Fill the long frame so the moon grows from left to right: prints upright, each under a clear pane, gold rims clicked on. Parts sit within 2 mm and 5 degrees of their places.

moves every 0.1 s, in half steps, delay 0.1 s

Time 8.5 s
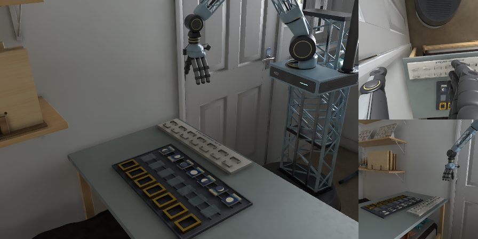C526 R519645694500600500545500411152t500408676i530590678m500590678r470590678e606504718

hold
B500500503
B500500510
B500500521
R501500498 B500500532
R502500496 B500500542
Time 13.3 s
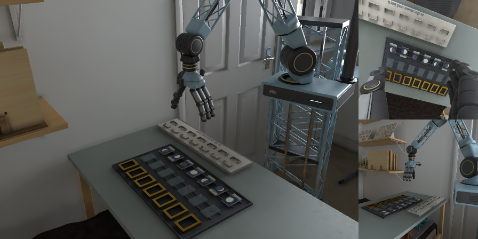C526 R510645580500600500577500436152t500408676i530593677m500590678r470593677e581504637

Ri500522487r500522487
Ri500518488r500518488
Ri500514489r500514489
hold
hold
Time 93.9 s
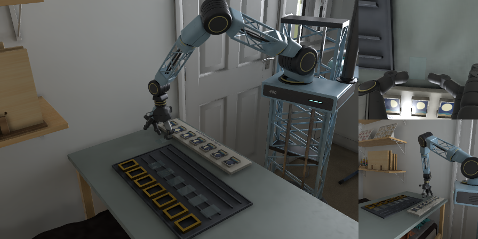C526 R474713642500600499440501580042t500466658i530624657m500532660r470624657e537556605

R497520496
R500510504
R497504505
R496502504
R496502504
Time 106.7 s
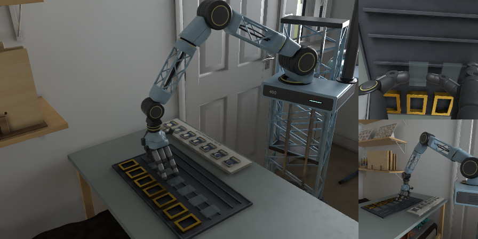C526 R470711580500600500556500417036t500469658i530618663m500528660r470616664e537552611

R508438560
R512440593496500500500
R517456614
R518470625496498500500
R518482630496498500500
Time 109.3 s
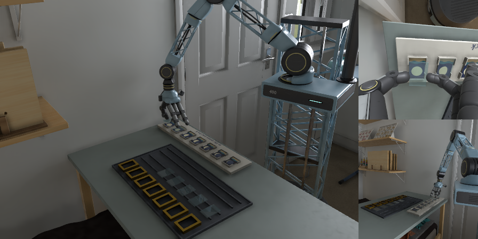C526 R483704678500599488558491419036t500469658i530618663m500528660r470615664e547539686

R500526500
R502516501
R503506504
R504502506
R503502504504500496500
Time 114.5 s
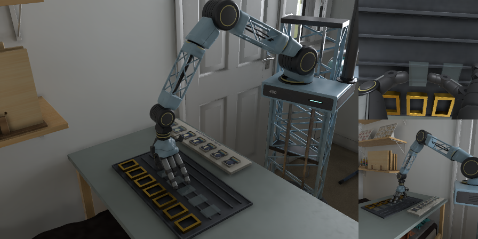C526 R481713563500600500556500417042t500466658i530624657m500532660r470623659e542552599

hold
Rt500505500m500496500r500502498
Rt500506500m500495500
Rm500495500
Rt500501500m500495500
Rt500500499i500498502m500498499r500501499
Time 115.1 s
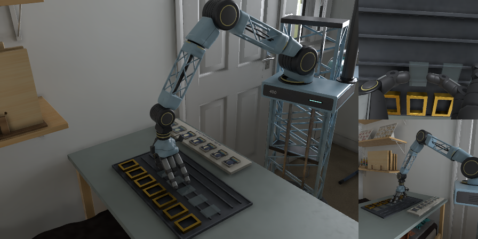C526 R481712563500600500556500417035t500470658i530624657m500529661r470622659e542552599

Ri500496504r500499500
Ri500495504r500499501
Ri500494505
R500498500
Rt500502500i500497503m500498500r500500499
R500494500
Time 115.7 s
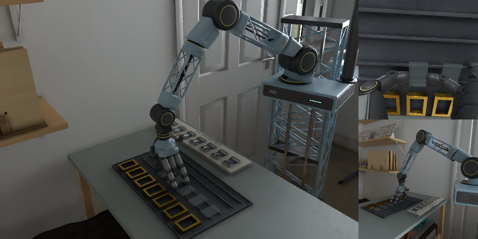C526 R481712563500600500556500417036t500469658i530618663m500528660r470620661e542552599

R500492500
R502476510i500501499r500497502
R508454529
R518440558498498499500
R530442589496498500500i500499500r500498502
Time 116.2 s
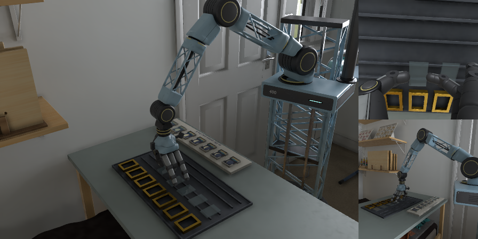C526 R482706567500600500556500417035t500469658i530618663m500528660r470617663e545544605

R535456609496500500500
R538468622496500500500i500498502
R540482625495498497500
R541492628495498497500
R540498627494500499500i500502499e510472592
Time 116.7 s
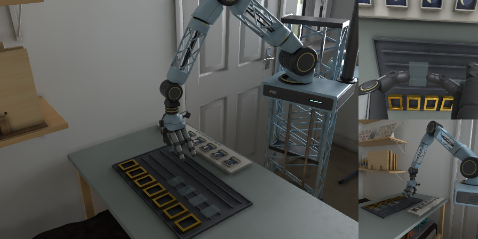C526 R491697597500600495557496418035t500469658i530617664m500528660r470615665e549530629

R540500625496500500500e512476593
R541502623496498498500e511482599
R540504622496498498500e511488599
R537508614496500500500e511492590
R534514602496500500500e508500582
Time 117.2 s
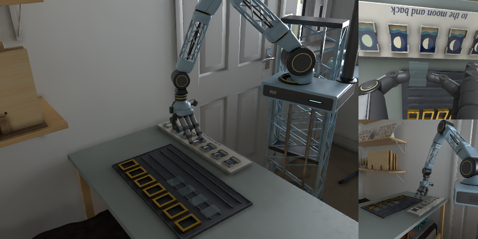C526 R502697630500600491558493419035t500469658i530617664m500528660r470615665e552525654

R526520582496500498500e502508568
R517524555
R510524530
R505522512
R501516503
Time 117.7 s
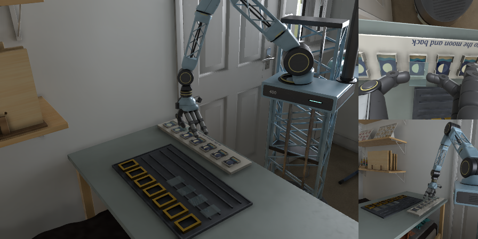C526 R507703646500599488558490419035t500469658i530617664m500528660r470615665e551528666

hold
hold
hold
hold
hold
R502514496
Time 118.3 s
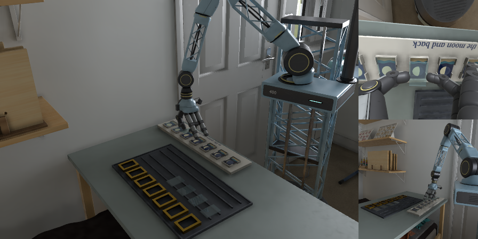C526 R507704646500599489558491419035t500469658i530617664m500528660r470615665e550529665

R504526496
R504524496
R503514499
R503506504
R501502507
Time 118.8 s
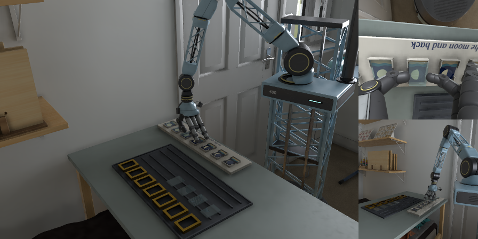C526 R507709645500599489558491419035t500469658i530617664m500528660r470615665e547532665

R502502505504500497500
R502504501509500496500
R499506497511500496500
R497504496508500497500
R501502498
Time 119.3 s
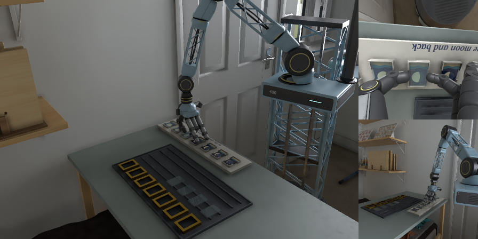C526 R507710646502600494558493419035t500469658i530617664m500528661r470615665e545533658

hold
hold
R500500500
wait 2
Rt500501500i500501499m500499500
R500498500t500501500i500501500m500499500
R500490500t500499500m500501500
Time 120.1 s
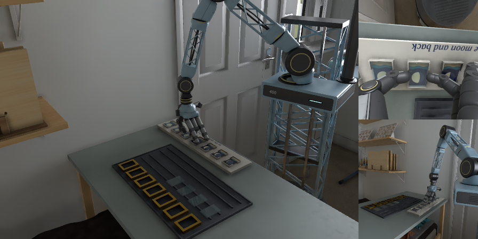C526 R507710646503600495558494419035t500469658i530617664m500528661r470615665e545533657

R500480496i500501499
R496466480502500501500t500498500m500502500
R494458459t500496500i500504497m500504500r500504497
R486458424t500497500i500505496r500507495
R484464398502500501500i500505495r500508494
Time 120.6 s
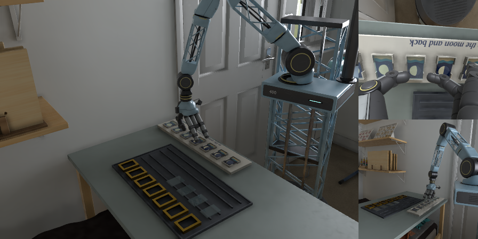C526 R507703640503600495558495419040t500467658i530619662m500531661r470617664e550527650

R480474378i500504497m500500499r500506495
R479484371502502501500e507500401
R477492370502502501500i500504496
R477498370502500501500i500502498r500502498
R477500370502500501500
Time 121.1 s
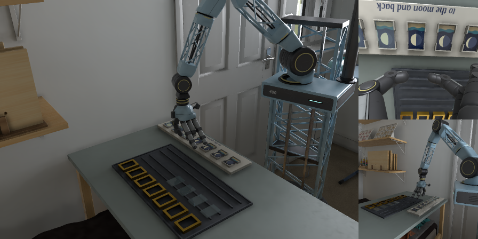C526 R502698611502600497557496418042t500466658i530623658m500532660r470623658e552526630

R477500372
R479500371502500501500
R479500371501500503500
R478504369501500503500
R478508373e506540416
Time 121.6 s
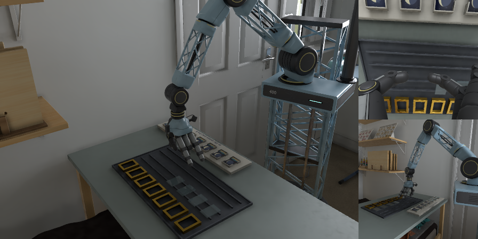C526 R496698573501600499557498418042t500466658i530624657m500532660r470623659e553535604

R479516385501500503500e505542422
R484522403501502503500
R490528435
R493530461
R496524485
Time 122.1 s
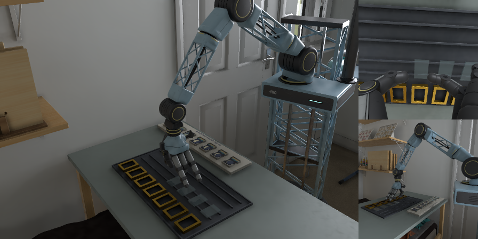C526 R492703548500600500556500417042t500466658i530624657m500532660r470623659e553546589

R500516496
R500508500
hold
hold
hold
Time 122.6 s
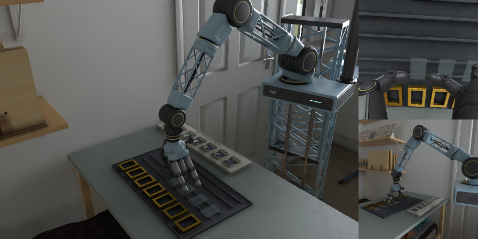C526 R492706547500600500556500417042t500466658i530624657m500532660r470623659e552547588

hold
R501514503
R501528503
R501532503
R500524500
R500514500
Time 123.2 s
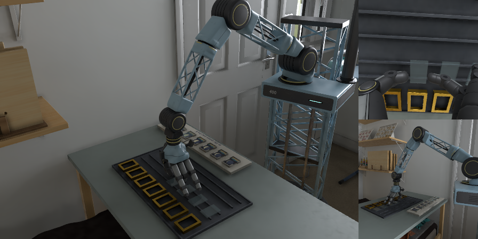C526 R492711547500600500556500417042t500466658i530624657m500532660r470623659e550551587

R500508500
hold
hold
hold
Rt500505500m500497500r500502498
Rt500506500m500495500
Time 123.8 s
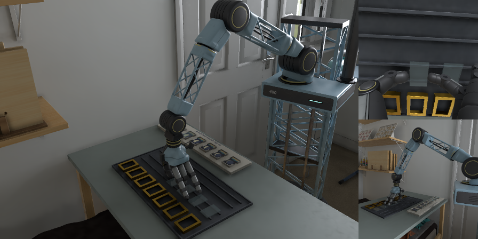C526 R492713547500600500556500417042t500466658i530624657m500532660r470623659e549552587

Rt500506500
Rt500504500m500495500
Rt500500499i500499501m500498499r500502498
Ri500496504r500500499
Ri500494505r500499500
hold
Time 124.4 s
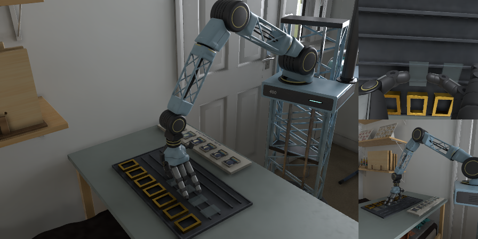C526 R492713547500600500556500417036t500469658i530623659m500528660r470620661e549552587

R500498500i500498502m500499500r500502499
Rt500502499i500497502
R500494500
R500492500i500498501m500498500r500501499
R504476511t500501500i500499501r500498501
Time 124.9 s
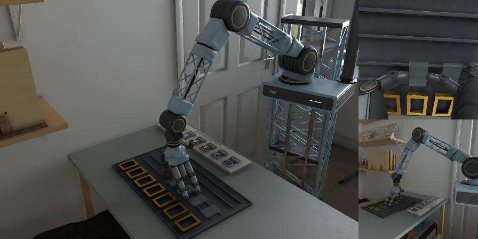C526 R492712547500600500556500417036t500469658i530616664m500529660r470619662e550551587

R511454528
R519438556498498499500r500497502
R530440589496498500500
R536454612
R540468621496500500500e514438583
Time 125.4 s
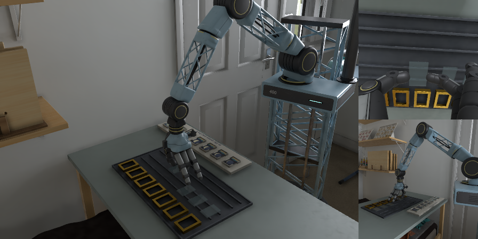C526 R496700562499600498557498418035t500469658i530616664m500528660r470616664e554535601

R542482622495498497500e506450586
R542494626495498497500e501460592
R541498628496500498500
R544500627496500498500
R543500620496500500500
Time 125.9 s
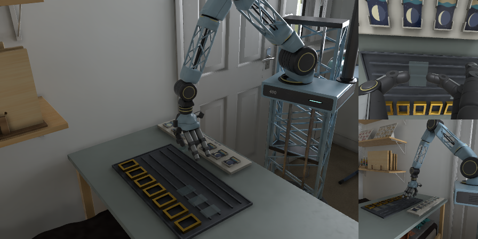C526 R507697594500600493558495418035t500469658i530616664m500528660r470616664e555524625

R540504618496500500500e500482594
R536508612496498498500e500490585
R535514600496498498500e497498581
R530518584496500498500e494506575
R520522559e488512556
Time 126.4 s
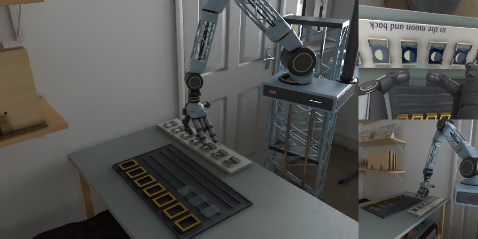C526 R516698621500599489559492419035t500469658i530616664m500528660r470616664e555522644

R511524532e483516534
R504524511500500500500e483516512
R501516503e488512501
R500508500e495506497
Re499502497
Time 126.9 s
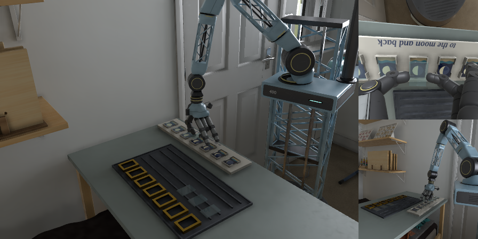C526 R519704629500599488558490419035t500469658i530616664m500528660r470616664e551526653

hold
hold
hold
R502514496
R503528495
R503528495
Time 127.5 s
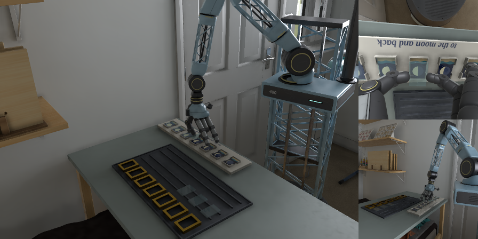C526 R519706629500599488558490419035t500469658i530616664m500528660r470616664e549528652

R501514498
R503504504
R504502506
R502504505504500496500
R500504500510500494500
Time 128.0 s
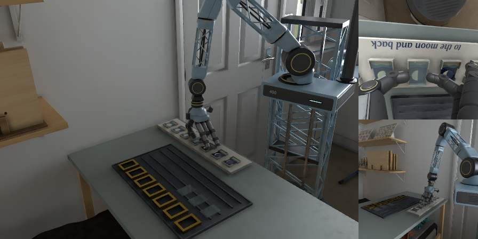C526 R519709629500599488558490419035t500469658i530616664m500528660r470616664e548530651

R497504496512500495500
R499504497508500497500
R500504500504500500500
hold
hold
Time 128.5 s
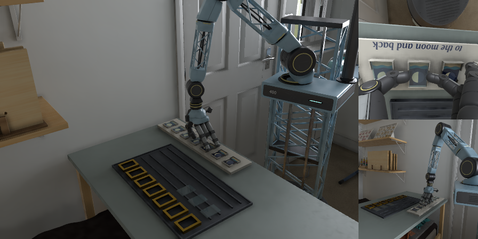C526 R519710629503600495558494419035t500469658i530616664m500528660r470616664e547530642

hold
R500500500
R500498500m500499500
R500490500t500499500m500501500
R499480497
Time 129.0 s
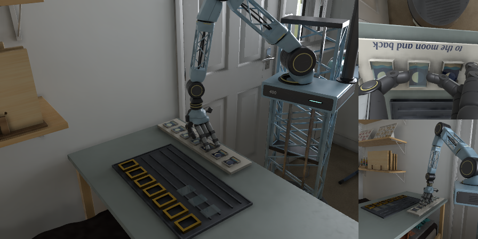C526 R519710629503600495558494419036t500469658i530616664m500528661r470616664e548530642

R496466480t500498500m500502500
R493458456t500497500i500504497m500504500r500504497
R486458424502500501500t500497500i500506495m500503500r500506495
R482464397i500507494r500507495
R477474379502502501500r500505496e524492402
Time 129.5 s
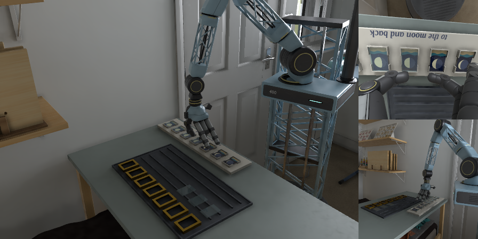C526 R517700615503600496558495419042t500466658i530621661m500532661r470621660e555523632

R477484375502502501500i500504497r500503497e520504398
R479492371502500501500e514514404
R477498370502500501500i500501499r500501499e512520412
R475500371501500503500e511524414
R477502372501500503500i500502498e512528417
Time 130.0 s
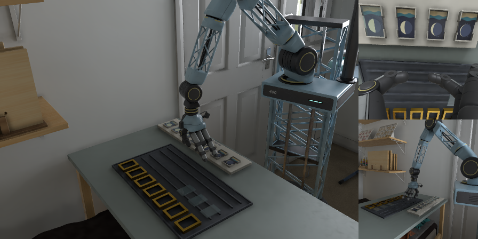C526 R511698581502600498557497418043t500466658i530623659m500532661r470624657e559527607

R477500372e512530421
R477500372502500501500e512534423
R477504370e511538425
R478508373501502503500e508544426
R480514387501502503500e504546433
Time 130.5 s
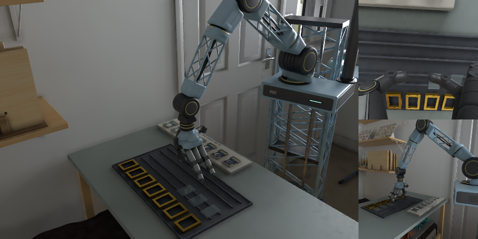C526 R505699547501600499557499418043t500466658i530622659m500532661r470624657e562537586

R483522404501500503500e502548443
R488530434
R493530461
R495524484
R498516495
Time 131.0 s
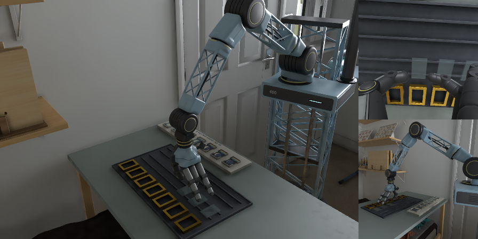C526 R503705531501600500556500417043t500466658i530622659m500532661r470624657e561547576

R500508500
hold
hold
hold
hold
R502514501
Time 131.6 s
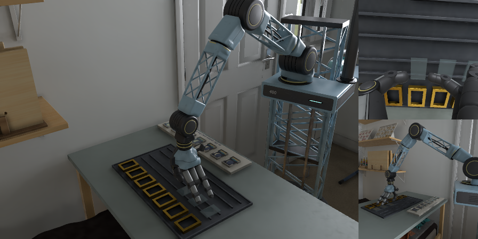C526 R503706531500600500557500418043t500466658i530622659m500532661r470624657e561548576

R501528503
R501532503
R500522500
R500514500
R500508500
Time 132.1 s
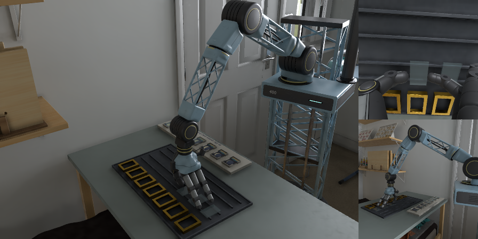C526 R503712531500600500557500418043t500466658i530622659m500532661r470624657e558552575

hold
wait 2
R500500500
Rt500505500i500502498m500496499
Rt500506500m500494499
hold
